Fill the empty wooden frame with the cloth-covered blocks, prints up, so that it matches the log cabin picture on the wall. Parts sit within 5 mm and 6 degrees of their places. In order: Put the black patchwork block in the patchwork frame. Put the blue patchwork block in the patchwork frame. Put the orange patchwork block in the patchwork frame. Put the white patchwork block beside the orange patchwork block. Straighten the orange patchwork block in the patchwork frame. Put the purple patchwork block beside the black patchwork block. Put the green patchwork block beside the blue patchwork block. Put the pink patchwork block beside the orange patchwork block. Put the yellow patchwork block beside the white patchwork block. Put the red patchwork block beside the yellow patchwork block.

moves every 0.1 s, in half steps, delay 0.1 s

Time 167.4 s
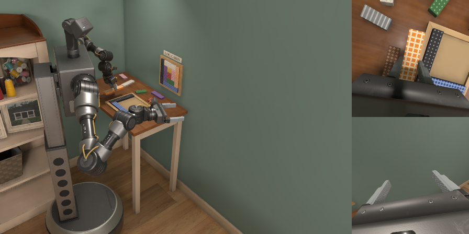C533 R516700568594507532532503405110e422729500 L405786772524595523571499429038e351706797

L604498424500504500500e684494482
L602498423502504501500e688470468
L601498420502506501500e681454452
L602498423e668442441
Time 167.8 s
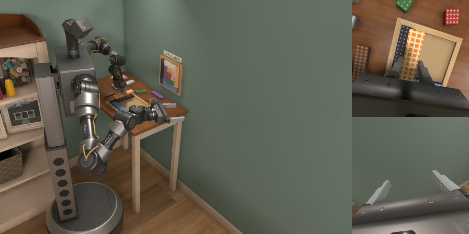C533 R516700568594507532532503405110e422729500 L425786757524594522568500427038e387702791

L600502424500504500500e648444433
L591510431498504499500e622452428
L575522442e590480437
L547536465498502499500
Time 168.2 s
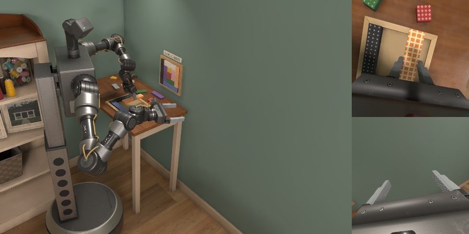C533 R516700568594507532532503405110e422729500 L444787743524594522566500425038e412693778

L519546484500502500500
L502534496
hold
L500502500
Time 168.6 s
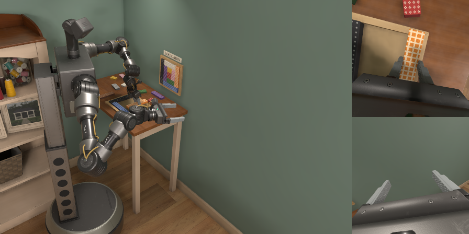C533 R516700568594507532532503405110e422729500 L448794740525595522566500425038e415698775

hold
L500500500
L497502501
L496506500
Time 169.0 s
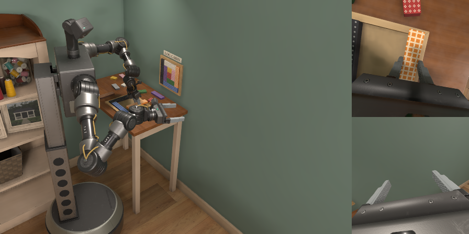C533 R516700568594507532532503405110e422729500 L448794740525594522566500425038e415698775

L494512498
L496514498
L499512497
L499508497
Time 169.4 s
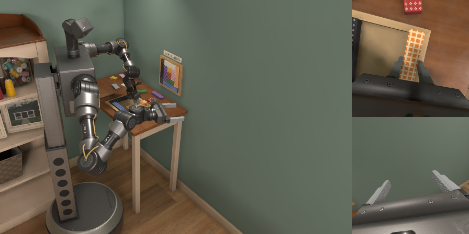C533 R516700568594507532532503405110e422729500 L448796740525594521566500425038e414700775

L497508497
L499516497
L500520496
L500518496
